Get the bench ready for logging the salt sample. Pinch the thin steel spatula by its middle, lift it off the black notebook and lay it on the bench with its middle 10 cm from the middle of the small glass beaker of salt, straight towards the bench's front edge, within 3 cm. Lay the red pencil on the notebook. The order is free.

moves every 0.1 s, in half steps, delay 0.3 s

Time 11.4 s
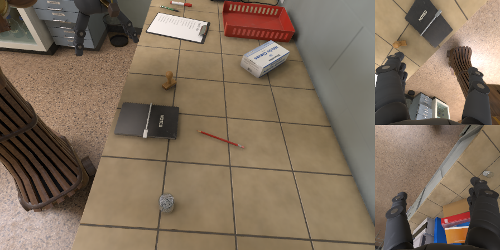C554 R412567253500600500580500560126t500425645i523574647m500574647r477574647e342537293 L451586378500600500420500440126t500576645i523426647m500426647r477426647e435558457

hold
Li500498499r500498499
Li500490495r500490495
Li500486493r500486493
Li500480489r500480489
Li500484491r500484491
Li500487491r500487491
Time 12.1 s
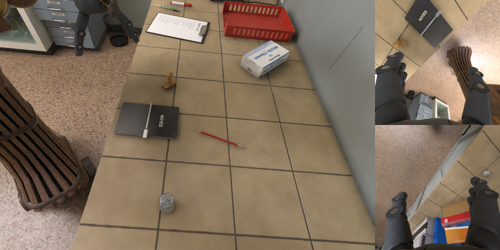C554 R412567253500600500580500560126t500425645i523574647m500574647r477574647e342537293 L451586378500600500420500440126t500576645i523424646m500426647r477424646e435558457

Li500491492r500491492
hold
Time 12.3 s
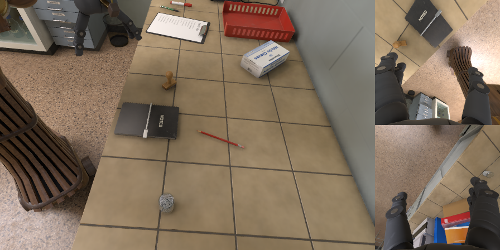C554 R412567253500600500580500560126t500425645i523574647m500574647r477574647e342537293 L451586378500600500420500440126t500576645i523413640m500426647r477413640e435558457

Lt500499500i500496496m500501500r500496496
L504500503501494496500t500491500m500509500
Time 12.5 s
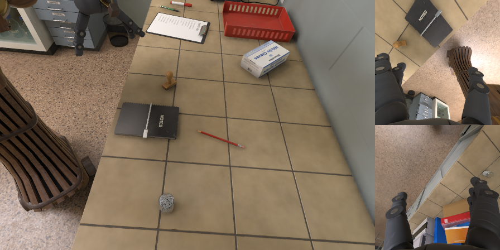C554 R412567253500600500580500560126t500425645i523574647m500574647r477574647e342537293 L451586378500600500420500440126t500576645i523403634m500426647r477403634e435558457

L509504504504486493500t500488500m500512500
L515508505507478487500t500489500m500511500
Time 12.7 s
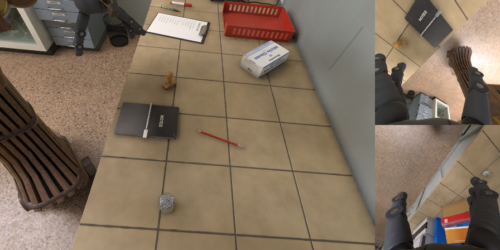C554 R412567253500600500580500560126t500425645i523574647m500574647r477574647e342537293 L451586378500600500420500440126t500576645i523400631m500426647r477400631e435558457

L519512508508470483500t500491499m500511499
L525522507506460479500t500492500m500511500
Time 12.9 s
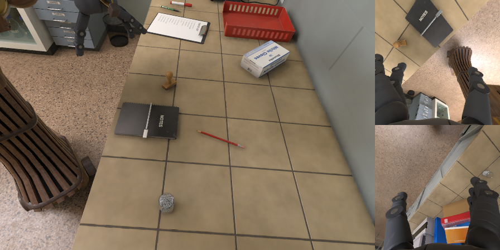C554 R412567253500600500580500560126t500425645i523574647m500574647r477574647e342538293 L451587379501600500421501438126t500574645i523398629m500428647r477398629e436559457

L534536503505450476500t500493500m500511500
L539548500503444476500t500494500m500512500
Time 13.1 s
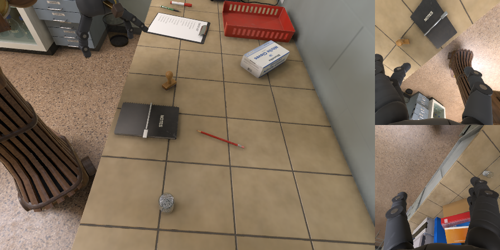C554 R412567253500600500580500560126t500425645i523574647m500574647r477574647e342538293 L453588379505600503427506432111t500565645i523398629m500437647r477398629e435557457

L538556494498440479500t500493500m500512497
R498498500 L533562488491438484500t500493500m500512493
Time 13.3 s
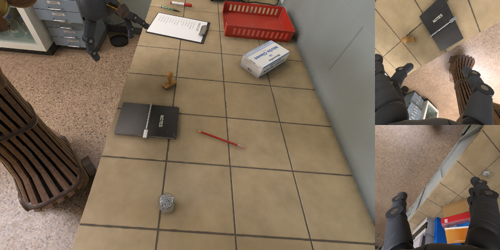C554 R412567253500600500580500560126t500425645i523574647m500574647r477574647e342538293 L456590380512599507438513422100t500561645i523398629m500443647r477398629e436559456

L530566484486438487500t500492500m500513487
L526574481483440492500t500491499m500512486e515556487
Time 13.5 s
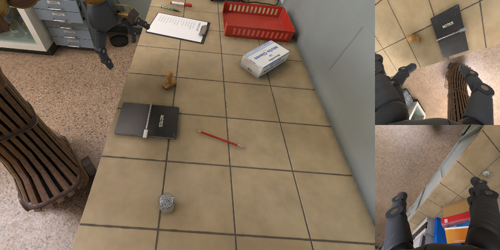C554 R412567253500600500580500560126t500425645i523574647m500574647r477574647e342538293 L460595380519597512458519411090t500558646i523398629m500450647r477398629e437561455

Re500494502 L522578480482440496500t500491496m500511490e507522493
L519580477480440500500t500491493m500510495e501484496
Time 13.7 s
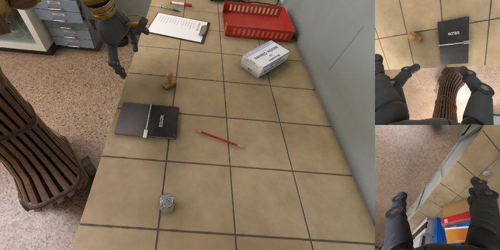C554 R412567253500600500580500560126t500425645i523574647m500574647r477574647e342538293 L464602379522596514482518403079t500554645i523398629m500458644r477398629e439565454

R498498502 L515578479479440504500t500491490m500509499e503480496
Re500496502 L510578480478440508500t500489487m500511500e503516496
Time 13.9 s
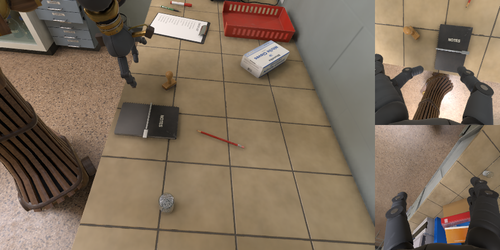C554 R412566253500600500580500560126t500425645i523574647m500574647r477574647e342538293 L468610377522597513505513401066t500550645i523398629m500467635r477398629e441571452

L512576482477438512500t500488489m500505500e504536499
L511576486479438514500t500490493m500505500e502518498
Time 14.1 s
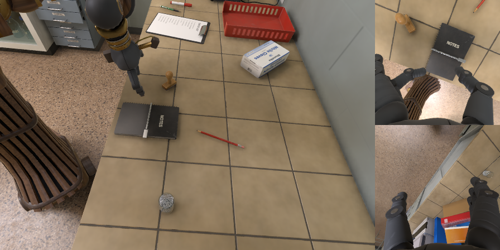C554 R412567253500600500580500560126t500425645i523574647m500574647r477574647e342538293 L470620375519597511528505404055t500544643i523398629m500472631r477398629e441570452

L509574488481438514500t500493497e504480491
Re500504498 L507568485483438515500t500494500e506444481
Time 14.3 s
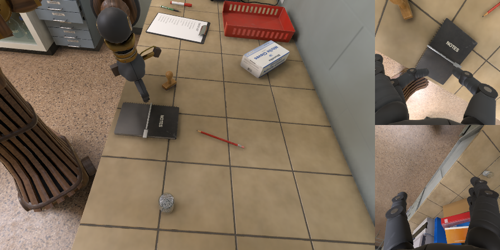C554 R411567253500600500580500560126t500425645i523574647m500574647r477574647e342538293 L471629372514599507550499413043t500538636i523398629m500478631r477398629e442571451

L505560485487438516500t500493500
L505546487489444514500t500493500
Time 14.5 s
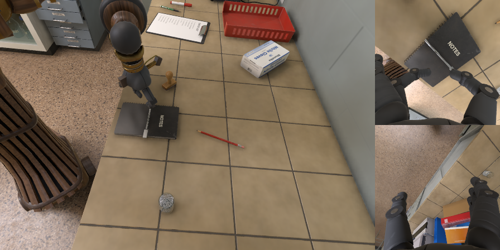C554 R412567253500600500580500560126t500425645i523574647m500574647r477574647e342537293 L472638371507600502569496428033t500531629i523398629m500481631r477398629e442573451

L504530489492454511500
L503518495496466507500t500496500
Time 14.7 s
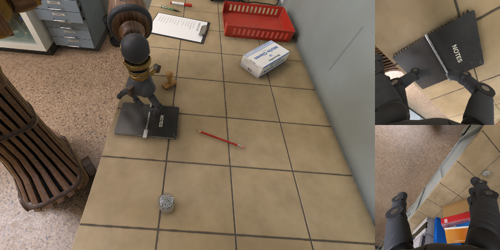C554 R412566253500600500580500560126t500425645i523574647m500574647r477574647e342537293 L473646369502600497585497447028t500528629i523398629m500482631r477398629e443567449

L503508496499474506500t500501500m500501500
L499498496500480502500t500499499i500500501m500505498r500500501
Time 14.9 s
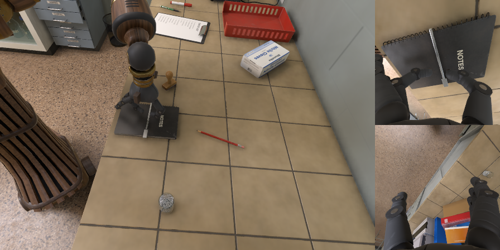C554 R411567253500600500580500560126t500425645i523574647m500574647r477574647e342537293 L473651367498600493595500467024t500524629i523398629m500482631r477398629e444561445

L499492496502486500500t500498500i500499500m500501500r500499500
L500494500502492500500t500497499i500501501m500503499r500501501
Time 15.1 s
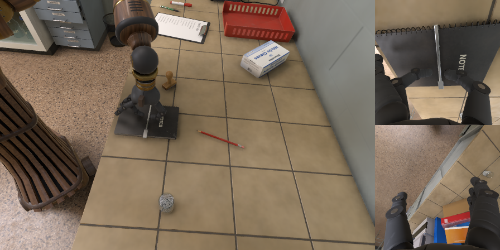C554 R412567253500600500580500560126t500425645i523574647m500574647r477574647e342537293 L474654367496599491598503481021t500522629i523398629m500482631r477398629e444558443

Lt500498500i500501500m500498501r500501500
L500498500
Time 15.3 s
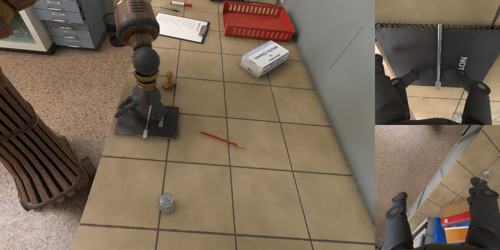C554 R412567253500600500580500560126t500425645i523574647m500574647r477574647e342537293 L474654366495599490599504489021t500522629i523398629m500483630r477398629e445557442

Li500499499r500499499
hold
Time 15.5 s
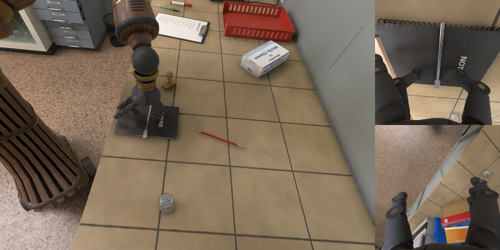C554 R412567253500600500580500560126t500425645i523574647m500574647r477574647e342537293 L474653366495599491600504493018t500520629i523397629m500485630r477397629e445556441

L498502502m500499500
L500506502
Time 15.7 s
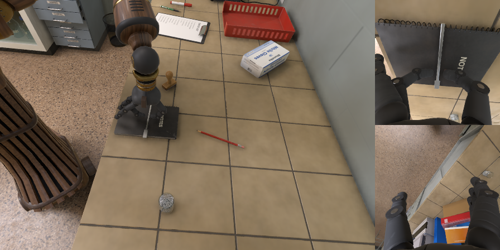C554 R412567253500600500580500560126t500425645i523574647m500574647r477574647e342537293 L474653366495599491600504493018t500520629i523399629m500484630r477399629e445555441

L502510500
L502510500500498500500
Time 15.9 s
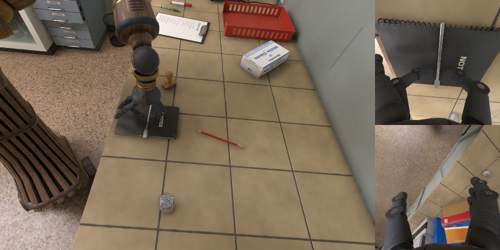C554 R412567253500600500580500560126t500425645i523574647m500574647r477574647e342537293 L474653366495599491600504493018t500520629i523397629m500483631r477397629e445555441

L500508500
L498508502
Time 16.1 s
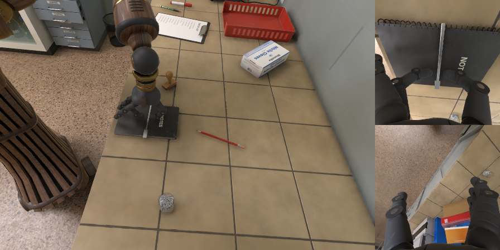C554 R412567253500600500580500560126t500425645i523574647m500574647r477574647e342537293 L474654366495599491600504493019t500520629i523397629m500483631r477397629e445556440

L500510502
L500510500
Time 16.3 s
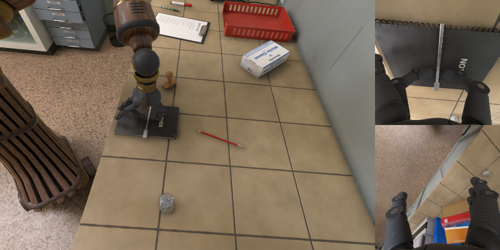C554 R412567253500600500580500560126t500425645i523574647m500574647r477574647e342537293 L474655366495599491600504493019t500520629i523397629m500483631r477397629e445555439

L500508500
L500498500t500500501
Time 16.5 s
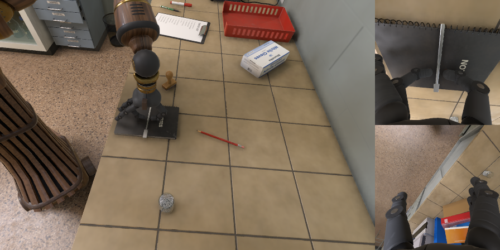C554 R412567253500600500580500560126t500425645i523574647m500574647r477574647e342537293 L474656366495599491600504494019t500520629i523397629m500483631r477397629e446555439

hold
L500500500t500500501
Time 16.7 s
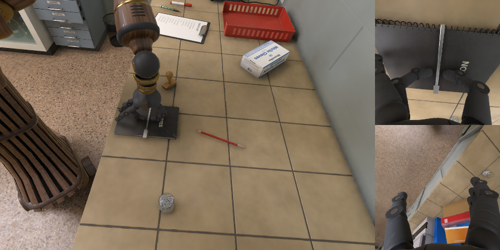C554 R412567253500600500580500560126t500425645i523574647m500574647r477574647e342537293 L474657366496599491600504494018t500519628i523397629m500483630r477397629e446554438

hold
hold
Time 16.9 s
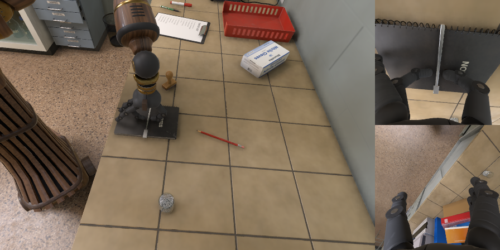C554 R412567253500600500580500560126t500425645i523574647m500574647r477574647e342537293 L474657366496599491600504494019t500519628i523397629m500483630r477397629e446555438

hold
Lt500495500m500505500
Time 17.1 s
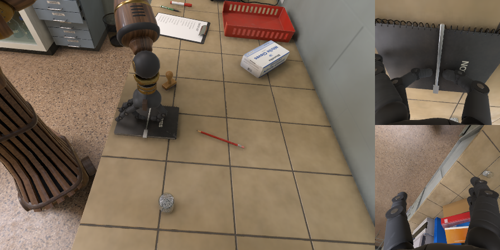C554 R412567253500600500580500560126t500425645i523574647m500574647r477574647e342537293 L474657366495599491600504494018t500519628i523397629m500483630r477397629e446554438

hold
Lm500505500
Lt500497500m500505500
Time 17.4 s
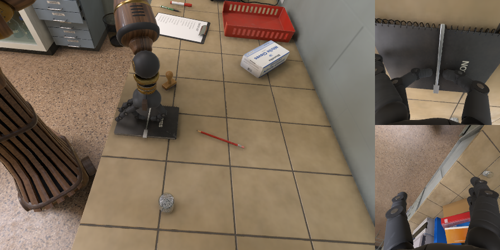C554 R412567253500600500580500560126t500425645i523574647m500574647r477574647e342537293 L474657366495599491600504494019t500519629i523397629m500483630r477397629e446554438

Lt500497500m500505500
Lm500505500
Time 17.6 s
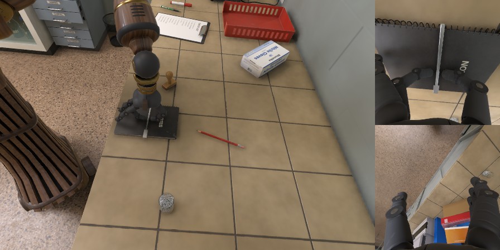C554 R412567253500600500580500560126t500425645i523574647m500574647r477574647e342537293 L474657366495599491600504494012t500516628i523397629m500486630r477397629e446554438

Lt500497500m500505500
Lt500496500m500505500
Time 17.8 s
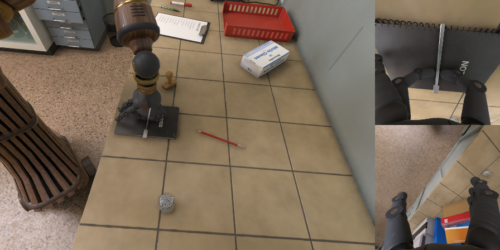C554 R412567253500600500580500560126t500425645i523574647m500574647r477574647e342537293 L474657366495599491600504494008t500514628i523397629m500489631r477397629e446554438

hold
Lt500500499m500502499
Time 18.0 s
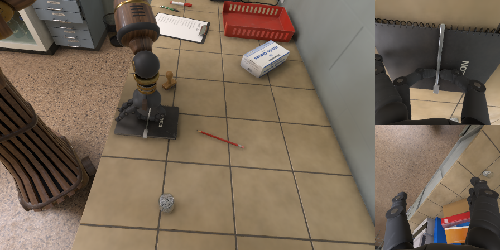C554 R412567253500600500580500560126t500425645i523574647m500574647r477574647e342537293 L474657366495599491600504494005t500513629i523397629m500491631r477397629e446554438

Lt500499498i500503503m500505496r500503503
Li500505504r500505504
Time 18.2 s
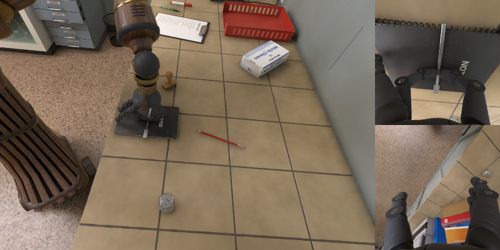C554 R412567253500600500580500560126t500425645i523574647m500574647r477574647e342537293 L474657366495599491600504494001t500512629i523397629m500493631r477397629e446554438

Lt500497499i500506505m500506497r500506505
Li500506505m500505498r500506505
Li500506505r500506505
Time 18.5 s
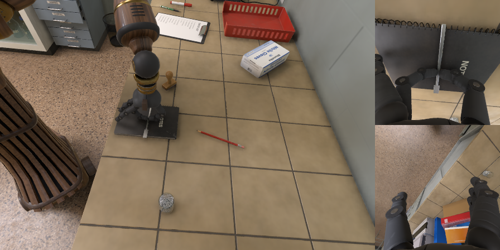C554 R412567253500600500580500560126t500425645i523574647m500574647r477574647e342537293 L474657366495599491600504494001t500512629i523398629m500493631r477398629e446554438

Li500506505r500506505
hold
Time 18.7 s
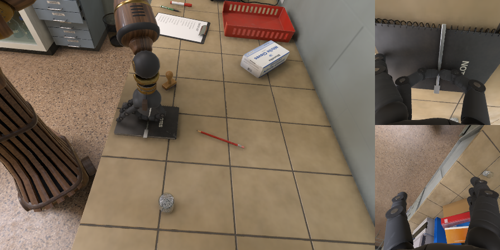C554 R412567253500600500580500560126t500425645i523574647m500574647r477574647e342537293 L474657366495599491600504494001t500512628i523401632m500494630r477401632e446554438

L500500500
L500494500t500497498i500502502r500500499
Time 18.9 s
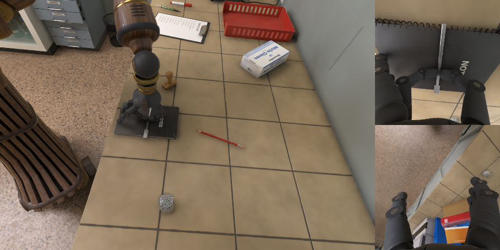C554 R412567253500600500580500560126t500425645i523574647m500574647r477574647e342537293 L474657366495599491600504494000t500512629i523404634m500494630r477405636e446554438

L500484500
L500470500t500496498m500506497r500501500
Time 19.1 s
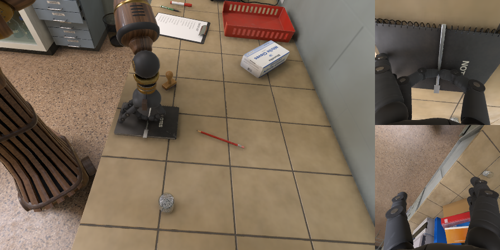C554 R412567253500600500580500560126t500425645i523574647m500574647r477574647e342537293 L474656366495599491600504494000t500512629i523404635m500494631r477407637e446554438

L498458502500502500500t500495497i500502501m500507496r500506504
L496442501
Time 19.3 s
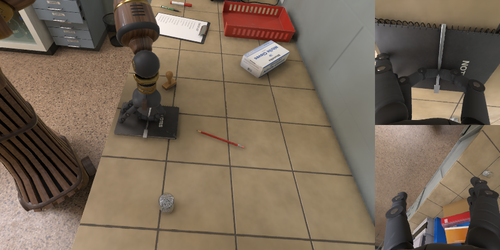C554 R412567253500600500580500560126t500425645i523574647m500574647r477574647e342537293 L474656366495599491600504494000t500512629i523405636m500494631r477409638e445555438

L496432501t500494497i500502501m500508495r500507504
L498440502r500506503
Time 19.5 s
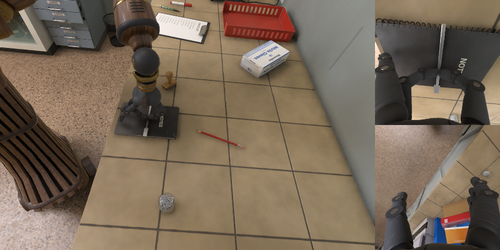C554 R412567253500600500580500560126t500425645i523574647m500574647r477574647e342537293 L474653366495599491600504494000t500512629i523407637m500494631r477408637e445556441

L498458502i500499499r500505503
L498480502r500505503
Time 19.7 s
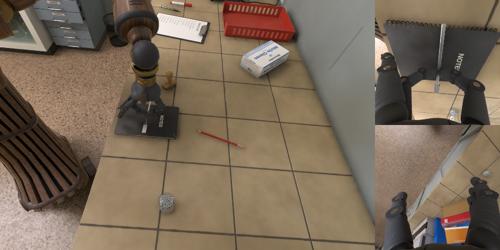C554 R412567253500600500580500560126t500425645i523574647m500574647r477574647e342537293 L474647366495599491600504493000t500512629i523410639m500494631r477412640e443559445

hold
hold
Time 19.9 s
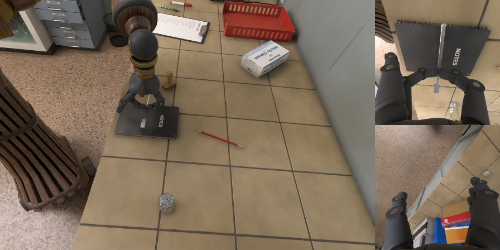C554 R412567253500600500580500560126t500425645i523574647m500574647r477574647e342537293 L474640366495599491600504493000t500512629i523414642m500494631r477416642e442562448

hold
L500498500
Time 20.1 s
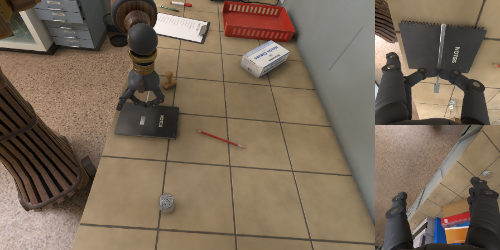C554 R412567253500600500580500560126t500425645i523574647m500574647r477574647e342537293 L473637366495599491600504493000t500512629i523415643m500494631r477418644e442563449

L502498500498500502500
L504496501496498501500
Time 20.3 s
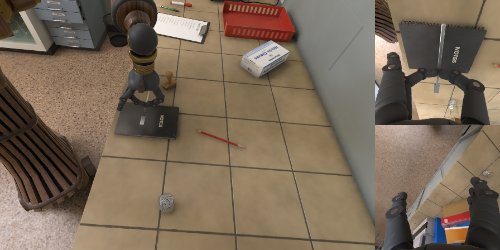C554 R412567253500600500580500560126t500425645i523574647m500574647r477574647e342537293 L473637366495599491600504493000t500512629i523416643m500494631r477420645e442564449

L508496500496498501500
L510498500495498503500
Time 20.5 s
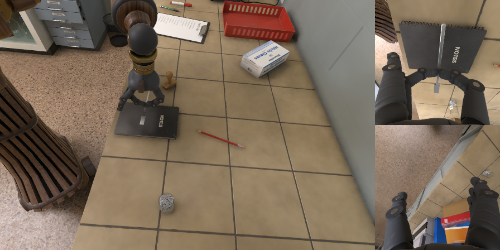C554 R412567253500600500580500560126t500425645i523574647m500574647r477574647e342537293 L474637367495599491600504493000t500512629i523416643m500494631r477421645e442563449

L509498498493496505500e499548506
L507498493491496504500e498572508
